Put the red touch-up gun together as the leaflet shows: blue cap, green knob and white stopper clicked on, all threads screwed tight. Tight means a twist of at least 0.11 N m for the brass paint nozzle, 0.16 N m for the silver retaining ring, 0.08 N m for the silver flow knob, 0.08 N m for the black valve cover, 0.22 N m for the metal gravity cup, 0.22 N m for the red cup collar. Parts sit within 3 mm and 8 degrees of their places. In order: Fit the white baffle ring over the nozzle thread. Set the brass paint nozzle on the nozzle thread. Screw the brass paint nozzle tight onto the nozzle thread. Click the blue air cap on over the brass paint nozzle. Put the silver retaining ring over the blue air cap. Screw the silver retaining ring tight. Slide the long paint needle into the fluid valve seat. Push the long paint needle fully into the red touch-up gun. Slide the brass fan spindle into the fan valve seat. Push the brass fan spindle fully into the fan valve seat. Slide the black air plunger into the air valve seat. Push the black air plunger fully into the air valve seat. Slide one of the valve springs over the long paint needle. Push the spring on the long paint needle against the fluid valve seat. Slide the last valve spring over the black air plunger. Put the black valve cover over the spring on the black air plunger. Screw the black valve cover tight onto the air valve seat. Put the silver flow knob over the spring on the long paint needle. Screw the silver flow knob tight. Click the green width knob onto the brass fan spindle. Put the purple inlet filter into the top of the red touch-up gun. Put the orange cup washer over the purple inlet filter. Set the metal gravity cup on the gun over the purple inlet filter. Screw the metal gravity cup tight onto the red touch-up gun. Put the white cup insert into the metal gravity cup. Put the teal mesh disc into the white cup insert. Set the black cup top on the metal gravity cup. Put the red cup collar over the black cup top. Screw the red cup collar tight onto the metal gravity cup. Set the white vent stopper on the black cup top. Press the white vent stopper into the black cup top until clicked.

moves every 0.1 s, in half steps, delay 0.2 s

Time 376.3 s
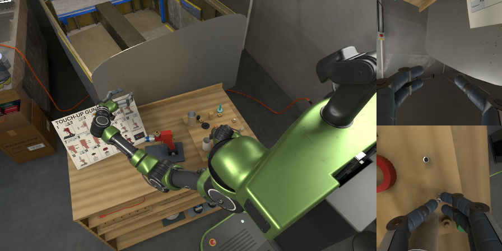C552 R538783432500600500520500402002t500490646i512510647m488508647e618738377 L423701459555511583416504555051t500534645i512467646m488466646e476711354

Rt500506496i500494496m500497497
Rt500507497i500493497m500496498
Rt500507497
hold
Rt500505498i500492497
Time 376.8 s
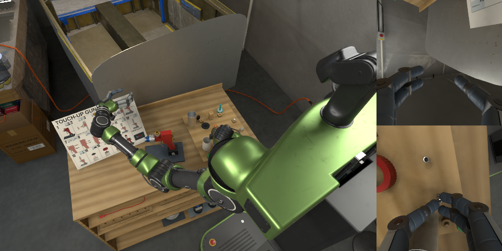C552 R538783432500600500520500402000t500492645i512509647m488504645e618738377 L423701459555511583416504555051t500534645i512467646m488466646e476711354

hold
hold
R504476500496502502500
R506456499492506501500
R511444500481516506500
R513450501468524512500
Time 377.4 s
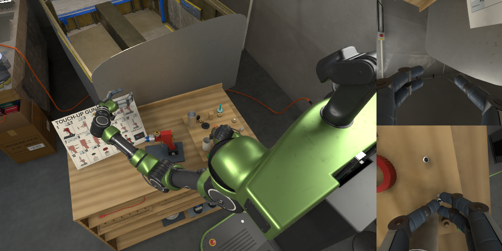C552 R538782432499600499520500402000t500492644i512509647m488503645e618738377 L423701459555511583416504555051t500534645i512467646m488466646e476711354

R513458501455534518500
R509462500449538523500
R502462499445542529500
R497462497444542532500
R487458499446542535500
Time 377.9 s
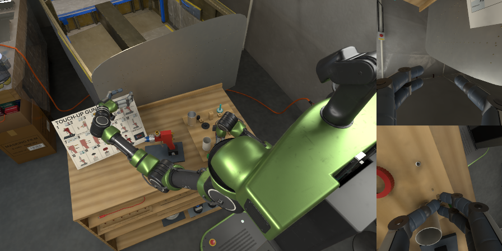C552 R539772432486596475501475403000t500492644i512509647m488503645e615737381 L423701459555511583416504555051t500534645i512467646m488466646e476711354

R478456501449542538500
R471456504451542542500
R463456506453542543500
R454456510454544545500
R445458509457546546500
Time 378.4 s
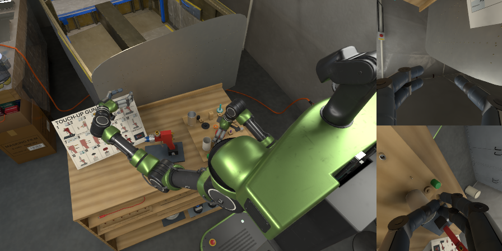C552 R534763431451573452486439422000t500492644i512509647m488503645e615737384 L423701459555511583416504555051t500534645i512467646m488466646e476711354

R437460511459548545500
R432462511459548547500
R425466509461550546500
R420472507463550545500
R411480502467550543500t500504499i500491496
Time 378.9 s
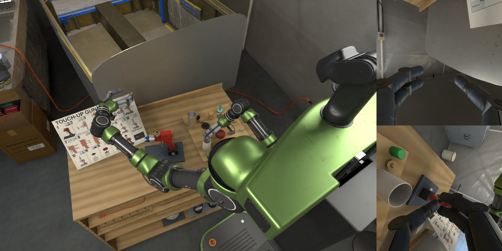C552 R520754434417536457488414450000t500492644i512509647m488503645e617737382 L423701459555511583416504555051t500534645i512467646m488466646e476711354

R406488496470548540500
R406494490477538532500
R410498485486526522500
R424500486
R440500488
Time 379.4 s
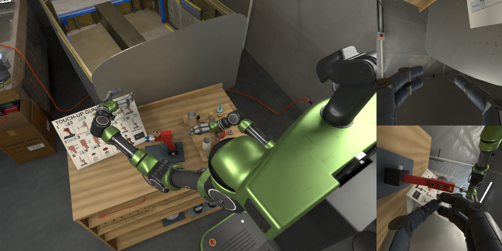C552 R501750435402503483501404473000t500492645i512509647m488503645e618737380 L423701459555511583416504555051t500534645i512467646m488466646e476711354

R464500494
R485498496500500500500
hold
hold
hold
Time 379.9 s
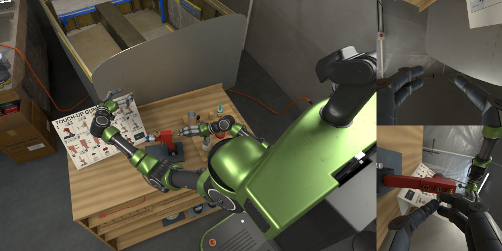C552 R491750433401500486503403474000t500492645i512509647m488503645e614737382 L423701459555511583416504555051t500534645i512467646m488466646e476711354

hold
R501500497499498503500
R498502496498496505500
R497502497499494507500
R497502497500494509500
R498502496499494507500
R499502498501494506500
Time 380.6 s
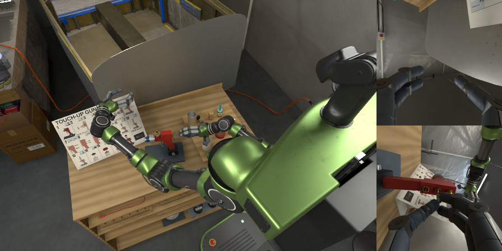C552 R490750433401497484507403475000t500492645i512509647m488503645e613737382 L423701459555511583416504555051t500534645i512467646m488466646e476711354

R501500497
hold
hold
hold
hold
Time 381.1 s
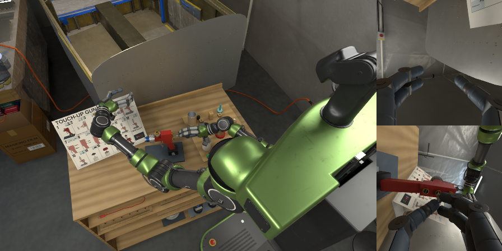C552 R489751432402494481510404475000t500492645i512509647m488503645e613737383 L423701459555511583416504555051t500534645i512467646m488466646e476711354

R497500499498500501500
R493500499499500503500
R490500498
R490498498
R493500499500494504500
R496500500498488510500
R496502502498484514500
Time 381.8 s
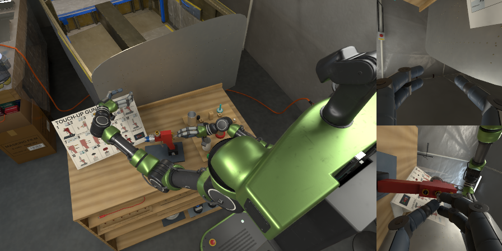C552 R487751432402493481512404476000t500492645i512509647m488503645e611736384 L423701459555511583416504555051t500534645i512467646m488466646e476711354

R497500503498484516500
R496500502499488512500
hold
R497498499
R497498499
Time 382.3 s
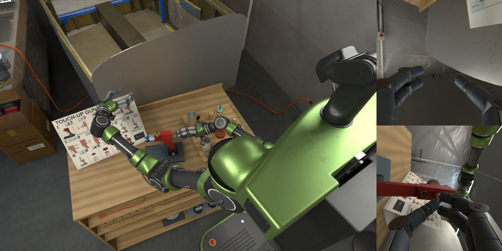C552 R486751432405484472522405479000t500492645i512509647m488503645e608735388 L423701459555511583416504555051t500534645i512467646m488466646e476711354

hold
R500500500
R501502502
hold
R501502502
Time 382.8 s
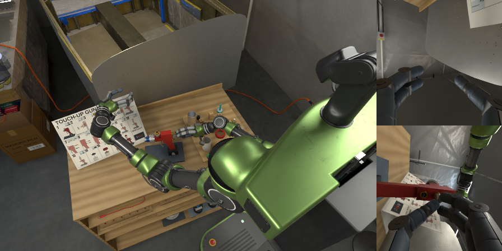C552 R485751432406484471523405479000t500492645i512509647m488503645e607735388 L423701459555511583416504555051t500534645i512467646m488466646e476711354

hold
R501500502
hold
R502498499501504497500
R503496497501508493500
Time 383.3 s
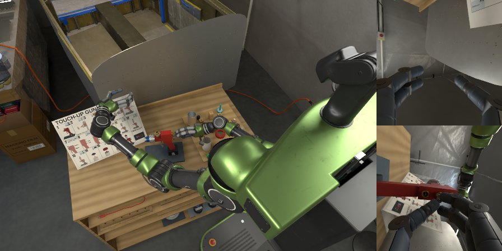C552 R485752433406484471522405479000t500492645i512509647m488503645e607735389 L423701459555511583416504555051t500534645i512467646m488466646e476711354

R504496494502510490500
R503494492502512490500t500503499
R503494492502512490500
R502492495502512490500t500504498
R500494496
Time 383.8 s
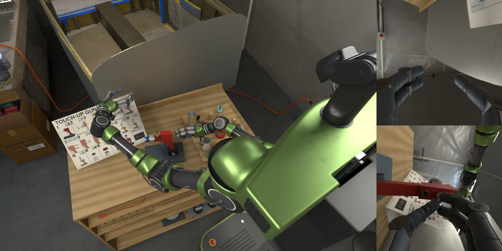C552 R485751432403489476516404477000t500492645i512509646m488503645e609736386 L423701459555511583417504555051t500534645i512467646m488466646e476711354

R498496496
R497498497
R495498498
hold
Rt500505498
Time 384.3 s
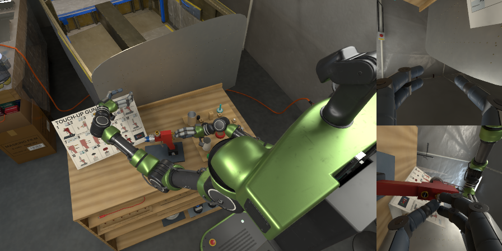C552 R484751432402493481511404475000t500492645i512509646m488503645e609736385 L423701459555511583416504555051t500534645i512467646m488466646e476711354

hold
hold
hold
Rt500504499i500493498
Rt500501500i500498499
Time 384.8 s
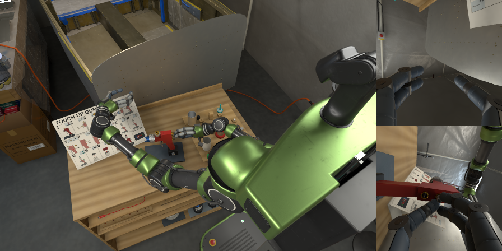C552 R484751431402493481512404475000t500492645i512509646m488503645e609736385 L423701459555511583416504555051t500534645i512467646m488466646e476711354

Rt500499500i500501500m500501500
Rt500498500i500502500m500503500
Rt500497499i500503499m500504500
Rt500496499i500504499m500505500
Rt500493500i500507500m500510501
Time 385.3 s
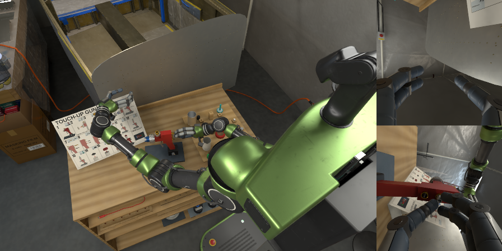C552 R484751431402493481512404475001t500489645i512511647m488505644e609736385 L423701459555511583416504555051t500534645i512467646m488466646e476711354

Ri500505501m500509502
Rm500508502
Ri500501500
hold
Rt500499500
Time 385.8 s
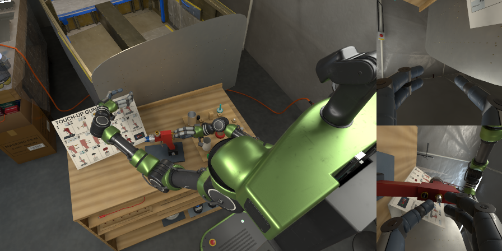C552 R484751431402493481512404475016t500483645i512517647m488516646e609736385 L423701459555511583416504555051t500534645i512467646m488466646e476711354

R504498500m500501500
R516498502
R525496502500502500500
R529490496500504496500
R524480489500506491500
R515472485502508490500
R510474483502508490500
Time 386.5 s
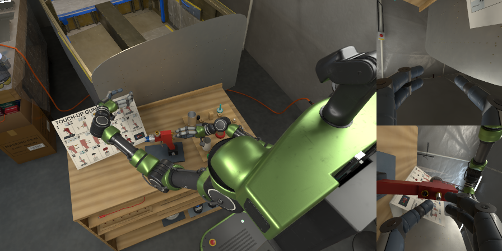C552 R487750432402494482510404475018t500482645i512517647m488517646e612737383 L423701459555511583417504555051t500534645i512467646m488466646e476711354

R506480489
R504490494500504496500
R504496498
hold
hold
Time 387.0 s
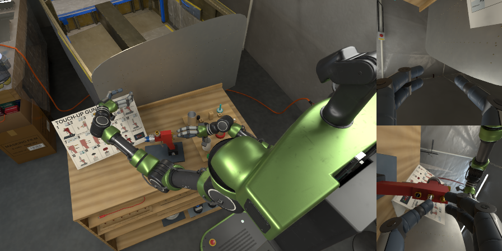C552 R488746429401500486503403474018t500482645i512517647m488517646e614737381 L423701459555511583416504555051t500534645i512467646m488466646e476711354

hold
R501498497
R497498497
R492498497
R490498498
R490498498
R489498496
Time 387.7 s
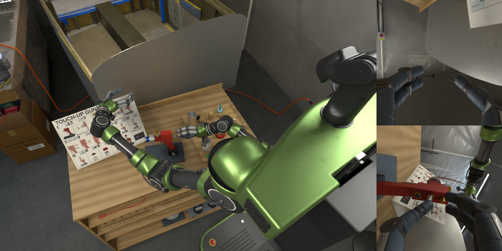C552 R487746429401501486503403474018t500482645i512517647m488517646e613737382 L423701459555511583416504555051t500534645i512467646m488466646e476711354

R492498497
R495498498
hold
hold
hold
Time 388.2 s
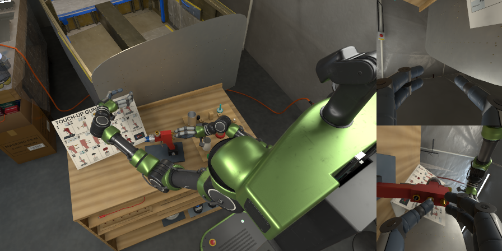C552 R485746429401501487503403474017t500482645i512517647m488517646e612737382 L423701459555511583416504555051t500534645i512467646m488466646e476711354

hold
R527498501t500501500i500499500m500499500
R553498507t500504499i500496499m500496499
R584502511508496494500t500507498i500494498m500494498
R597508516519494485500i500494498
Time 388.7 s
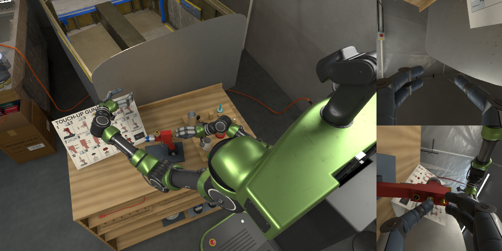C552 R488746429401501486503403474015t500483645i512516646m488516646e614737381 L422701459555511583416504555051t500534645i512467646m488466646e476711354

R594516519534488474500t500498501i500502501m500502501
R584526522545484463500
R574532524551480453500
R570532524553478448500
R571530525552476446500
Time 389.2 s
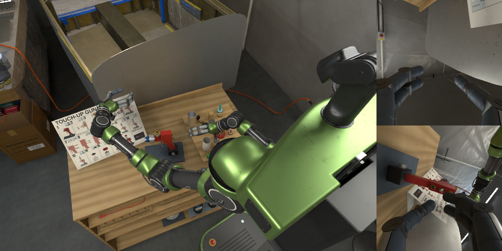C552 R506751433405524481488413452014t500484645i512515647m488515646e620738377 L423701459555511583416504555051t500534645i512467646m488466646e476711354

R572526525552476446500
R575522526550476445500
R578518522546474442500
R581514521544472441500
R582510516541470440500
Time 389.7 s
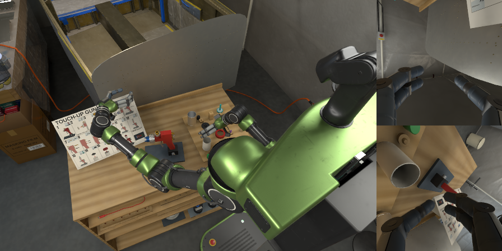C552 R521758438426565482471445421015t500484645i512516647m488515647e619738378 L423701459555511583416504555051t500534645i512467646m488466646e476711354

R584506511538468439500
R584502506537464440500
R584500497532462440500
R582502492529458441500
R576510488525456443500
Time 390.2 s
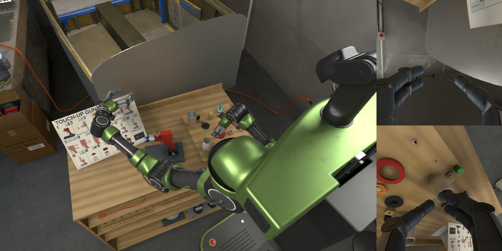C552 R539760441464593491477482404015t500484645i512516647m488515647e618737379 L423701459555511583417504555051t500534645i512467646m488466646e476711354

R564522487520456447500
R545546489513466461500
R527566492507478477500
R515572493
R507562497
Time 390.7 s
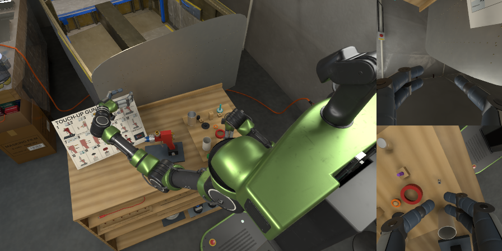C552 R552766439498600500501500400015t500484645i512516647m488515647e621738376 L423701459555511583416504555051t500534645i512467646m488466646e476711354

R504538498
R502518499500500500500
R502504499
hold
hold
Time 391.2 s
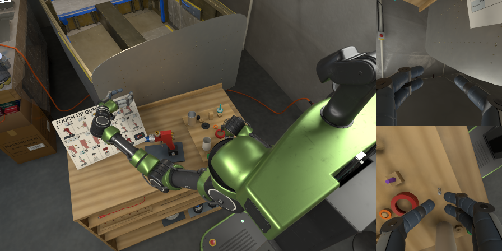C552 R553775439500600500502500400015t500484645i512516647m488515647e623738374 L423701459555511583416504555051t500534645i512467646m488466646e476711354

R503510497
R503520497
R502530495
R503532497
R501530497
R502526499
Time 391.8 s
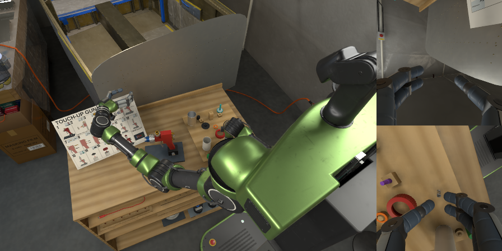C552 R553779438500600500502500400015t500484645i512516647m488515647e624738374 L423701459555511583416504555051t500534645i512467646m488466646e476711354

R502520499
R502514499
hold
R502504499
hold
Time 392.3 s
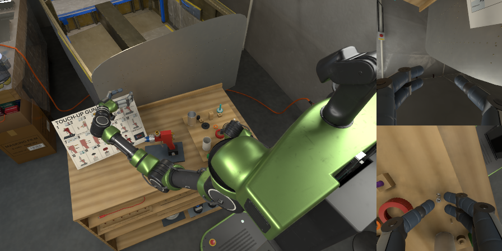C552 R553783438500600500502500400015t500484645i512516647m488515647e625738373 L423701459555511583416504555051t500534645i512467646m488466646e476711354

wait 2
Rt500503500i500496500m500496500
Rt500504500i500495500m500495500
Rt500504500i500495500m500495500
Rt500504500i500494500m500495500
Rt500504500i500495500m500495500
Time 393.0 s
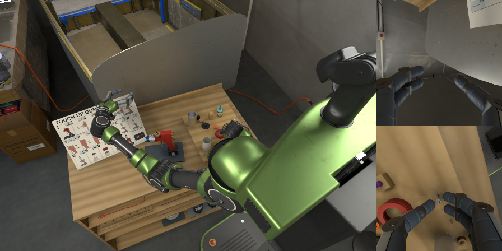C552 R553783438500600500502500400009t500486645i512513647m488512647e625738373 L423701459555511583416504555051t500534645i512467646m488466646e476711354

Rt500504500i500494500m500495500
Rt500501500i500498499m500499500
Rt500503499i500496498m500498499
Rt500506497i500494497m500497498
Rt500507497m500496498
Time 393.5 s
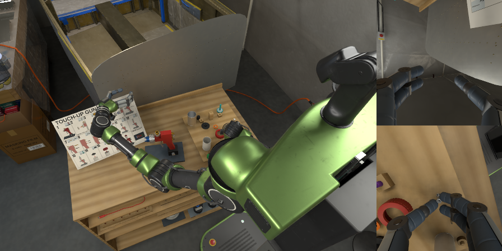C552 R553783438500600500502500400001t500489646i512509647m488507647e625738373 L423701459555511583416504555051t500534645i512467646m488466646e476711354

Rt500507497i500492497m500496498
hold
Rt500505498
hold
hold
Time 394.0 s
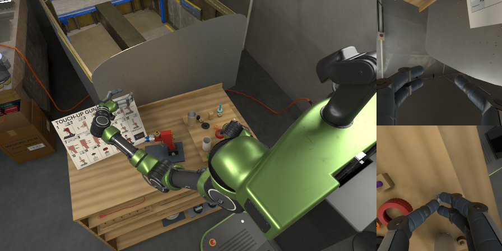C552 R553783438500600500502500400000t500491645i512509647m488503644e625738373 L423701459555511583416504555051t500534645i512467646m488466646e476711354

R502476499501504502500
R503452501497508503500
R499432503492518512500
R496426506485528520500
R491426509478540529500
R485430511472546536500
R477434512470548542500
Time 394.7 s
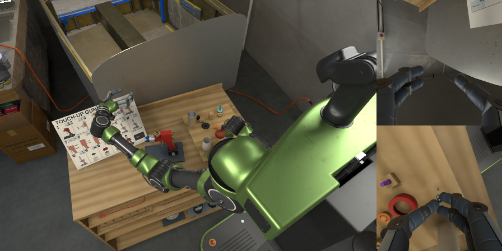C552 R552773439492600495492495401000t500491645i512509647m488503644e622738375 L423701459555511583416504555051t500534645i512467646m488466646e476711354

R471440513468548545500
R461444511467544548500
R454450510464542551500
R443456506463538554500
R434462505464534556500
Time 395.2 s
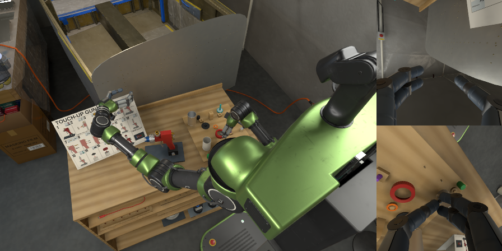C552 R545760441458589482466466412000t500491645i512509647m488503644e618737380 L423701459555511583416504555051t500534645i512467646m488466646e476711354

R426470500462530557500
R419478495461526559500
R412486489459524560500
R409492484459524560500
R407500478458524558500
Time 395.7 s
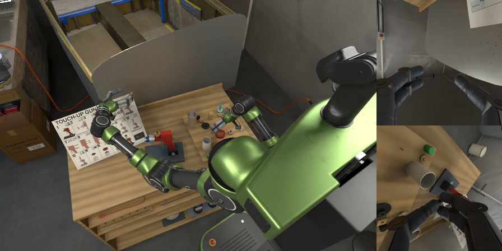C552 R528752441423558475469431435000t500491645i512509647m488503644e618737381 L423701459555511583416504555051t500534645i512467646m488466646e476711354

R405510474457524556500
R406524470458524554500
R407534467462524548500
R412534469472520535500
R418528473482516523500
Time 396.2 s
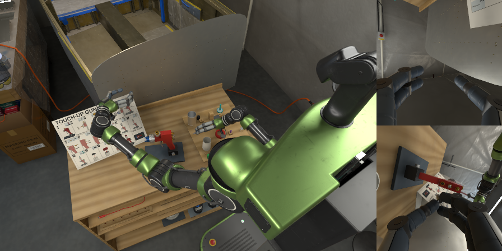C552 R508752437403515479493407464000t500491645i512509647m488503644e619738379 L423701459555511583416504555051t500534645i512467646m488466646e476711354

R430516481i500491496
R445508485
R467502491
hold
hold
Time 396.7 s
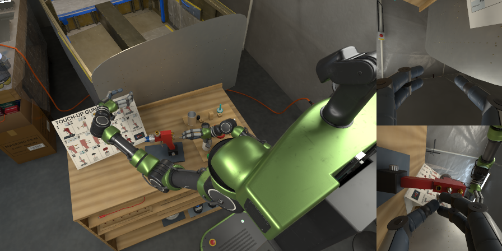C552 R492757433401500487504403474000t500491645i512509647m488503644e615737381 L423701459555511583416504555051t500534645i512467646m488466646e476711354

hold
hold
hold
R500500500499496503500
R497500499499494507500
R496502500498492510500
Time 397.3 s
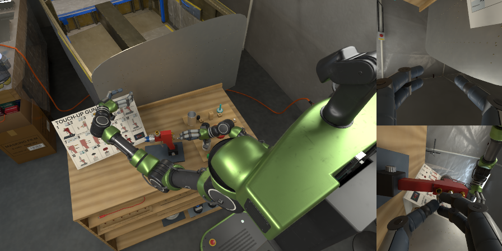C552 R491757432401500487504404474000t500491645i512509647m488503644e614737381 L423701459555511583416504555051t500534645i512467646m488466646e476711354

R496502500499492512500
R496500500499492512500
R496500500499492512500
R495500498
R493500499
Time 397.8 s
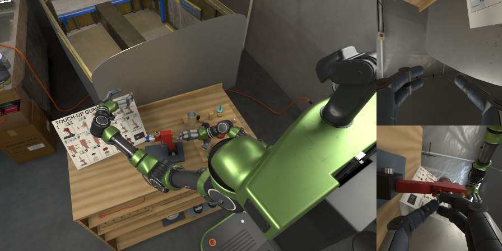C552 R489757432402493481512404476000t500491645i512509647m488503644e612737383 L423701459555511583416504555051t500534645i512467646m488466646e476711354

R492500497
R492498497
R493500499500494504500
R496500500498488510500
R496502502498484514500
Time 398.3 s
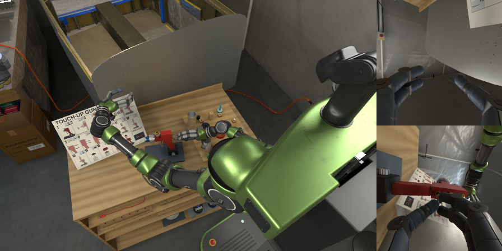C552 R487757432403490479515404476000t500491645i512509647m488503644e611736385 L423701459555511583416504555051t500534645i512467646m488466646e476711354

R496500502498484516500
R496500502499488512500
R496498500
R497498499
R497496497
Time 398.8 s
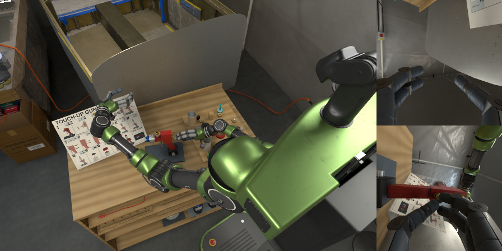C552 R486758432406482470525405479000t500491645i512509647m488503644e607735389 L423701459555511583416504555051t500534645i512467646m488466646e476711354

R499498498
R500500500
R501500502
R499500503
R499502503
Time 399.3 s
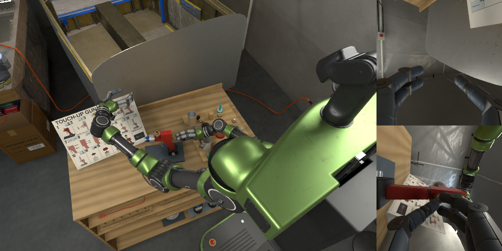C552 R485758432407481470525405480000t500492645i512508647m488503644e606735390 L423701459555511583416504555051t500534645i512467646m488466646e476711354

hold
R501502502
Rt500504499i500490496
R503498501501504497500
R504496498501508493500
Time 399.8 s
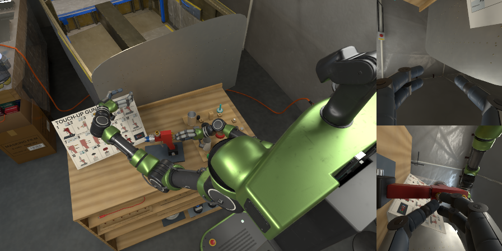C552 R485758433407481469526405480000t500492645i512509647m488503644e605735390 L423701459555511583416504555051t500534645i512467646m488466646e476711354

R502496495502510490500
R501494493502512490500
R501494493502512490500t500503499i500491496
R503492492500512491500
R502494495501508493500
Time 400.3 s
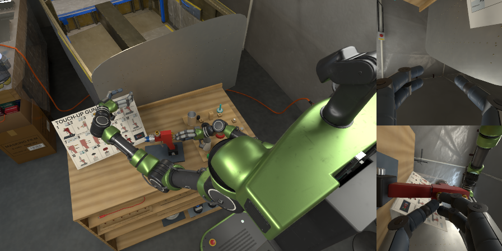C552 R485758432404487475519405477000t500491645i512508647m488503644e608736387 L423701459555511583417504555051t500534645i512467646m488466646e476711354

R498494496t500504498
R497498497
R495498498
Rt500505498
hold
